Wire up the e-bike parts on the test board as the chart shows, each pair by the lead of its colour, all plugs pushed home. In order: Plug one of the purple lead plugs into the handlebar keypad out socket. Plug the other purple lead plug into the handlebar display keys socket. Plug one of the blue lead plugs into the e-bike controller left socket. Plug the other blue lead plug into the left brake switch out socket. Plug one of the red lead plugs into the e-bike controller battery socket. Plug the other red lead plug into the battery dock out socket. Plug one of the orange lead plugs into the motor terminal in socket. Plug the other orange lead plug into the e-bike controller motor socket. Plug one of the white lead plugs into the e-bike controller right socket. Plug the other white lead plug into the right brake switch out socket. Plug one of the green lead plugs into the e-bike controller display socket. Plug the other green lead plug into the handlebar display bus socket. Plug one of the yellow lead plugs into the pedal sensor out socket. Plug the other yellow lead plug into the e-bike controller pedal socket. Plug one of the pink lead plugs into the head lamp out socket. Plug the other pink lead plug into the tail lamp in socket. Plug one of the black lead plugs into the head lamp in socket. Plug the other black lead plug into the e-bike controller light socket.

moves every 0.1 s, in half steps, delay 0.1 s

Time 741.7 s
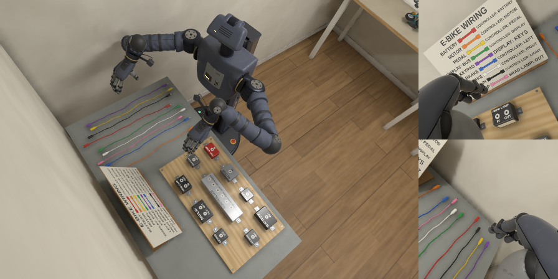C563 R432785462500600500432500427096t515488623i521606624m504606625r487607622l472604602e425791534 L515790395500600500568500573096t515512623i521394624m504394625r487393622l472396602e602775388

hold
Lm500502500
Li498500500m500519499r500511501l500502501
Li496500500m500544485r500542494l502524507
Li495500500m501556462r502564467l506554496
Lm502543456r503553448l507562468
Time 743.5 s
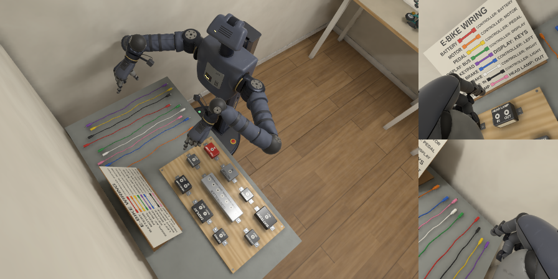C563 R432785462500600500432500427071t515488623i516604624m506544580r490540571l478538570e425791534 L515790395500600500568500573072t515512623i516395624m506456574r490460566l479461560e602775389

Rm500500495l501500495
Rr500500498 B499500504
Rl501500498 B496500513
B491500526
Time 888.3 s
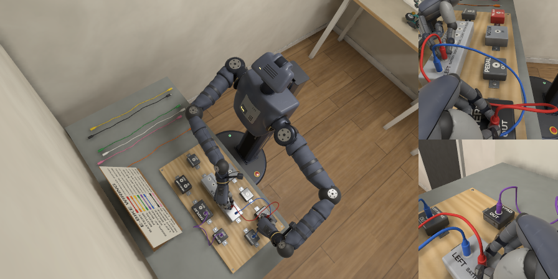C563 R568846333552581472458496409000t517536624i516557626m506544566r491540558l480538554e515805440 L614847320534580549586495449000t516464622i518443624m506455562r490458556l479462554e669788335

R502524499 L504520499
R502520499 L504520499
hold
hold
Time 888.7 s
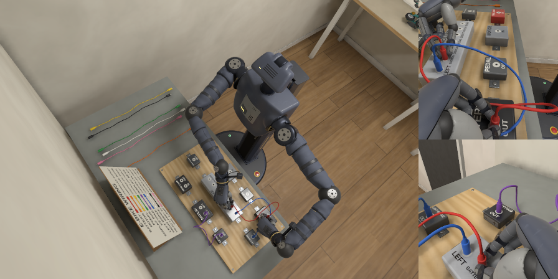C563 R568847333553580471458495409000t518537624i516558626m506544566r491540558l480538554e515807440 L614847320534580549586496449000t517464622i518443624m506455562r490458556l479462554e668788335

R501514497 L504512499
R501506497 L504506499
R502502499 L504500499
R500498500 L502496499
R500498500
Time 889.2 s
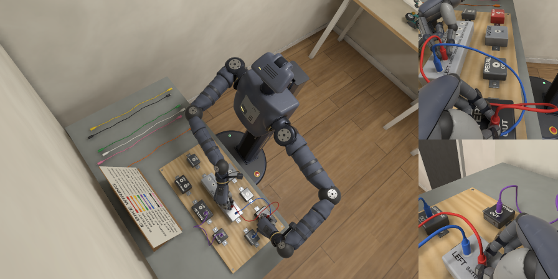C563 R568847333552580472458495409000t517537624i516558626m506544566r491540558l480538554e515806440 L614847320534580549586495448000t516464622i518443624m506455562r490458556l479462554e669788335

hold
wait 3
R502498499
hold
hold
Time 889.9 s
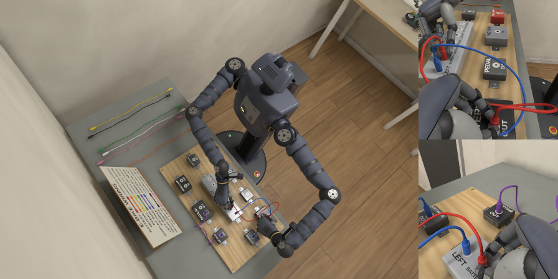C563 R568846333552581472458496409000t517536624i516557626m506544566r491540558l480538554e515806440 L614847320534580549586495448000t515463622i518442624m506455562r490458556l479462554e669787335

Rt501520492i503481492l499500500 Lt500503501i498501500m500501509r500502506l500499505
Rt500507498i501493498l499500500 Lt499510503i496491502
Rt500499500i500501500l501500500 Lt499511503i496490502m500501507
Rt500498500i500502500l501500500 Li497491501r500500502
Rt501497500i500503500 Lt500501500i499498500m500500502r500500502l500500501
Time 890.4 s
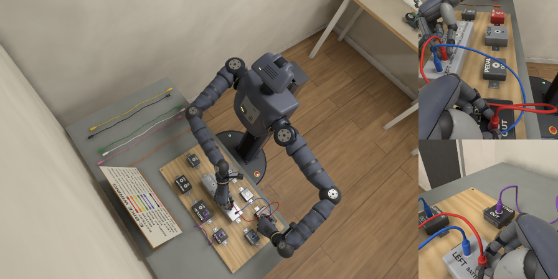C563 R568846333552581472458496409001t516535624i516559626m506544566r491540558l479538554e515806440 L614847320534580549586495449010t515471625i515436626m506456571r490460562l479461558e669787335

R501500502t501497500i500504500 Li500502499m500500502
Rt500494500i499506499m500499503r500500502l500500503 Lt501497499m500500502r500500502
Rt499497500i499504499m500498504r499501504 Lm500500502r500500502
Rm500498504r499501505 Li500501500r500500502
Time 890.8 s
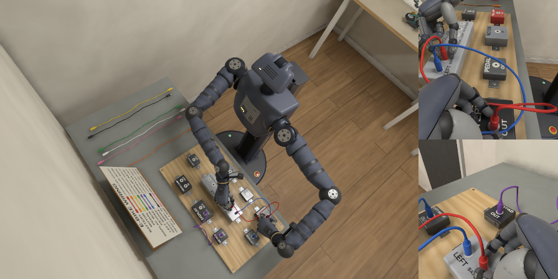C563 R568846333552581472458496409007t517531624i516563626m506544566r491540558l479538554e515806440 L614847320534580549586495448012t515472625i515434625m506456573r490460564l478461559e669787335

Rt499500500m500499503r500500504l500500502
Rm500500502r500500502 Lr500500501
Rm500500502r500500502
R498496501i500499500m500501502r500500502l500501501 L500496500
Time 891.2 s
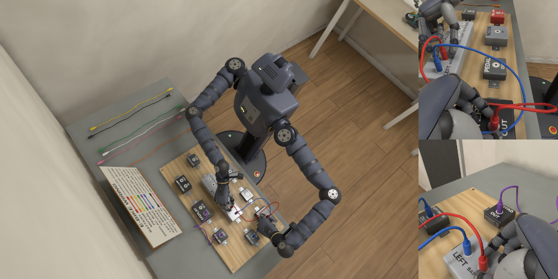C563 R568846333552581472458496409010t515529624i515565625m506542571r490541564l479538558e515806440 L614847320534580549586495448010t515471624i515435625m506456574r490460566l478461559e669787335

R495478504i500499500 L499478496499498503500
R489456506e486468503 L495456491496492506500
R486440509504502501500m500501501l500500501 L494440489489484510500
R486430509507506502500m500501501 L494428489482480515500
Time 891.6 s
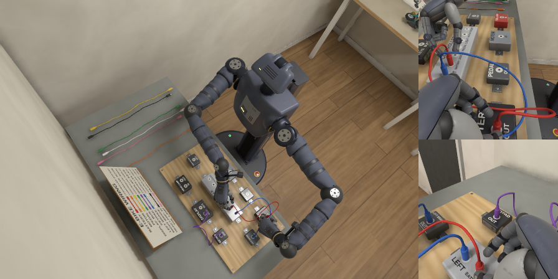C563 R566840333552581472458496409010t515529624i515565625m506542573r490541565l478539559e513803441 L614841319530582548588497452010t515471624i515435625m506456574r490460566l478461559e670786336

R486420509513512502500m500501501 L494418489482482516500
R484412509522518503500e505422490 L492410488484486516500
R482408515527520504500e511394490 L487406487485490513500
R479410520527522504500e517382494 L482404491487492511500
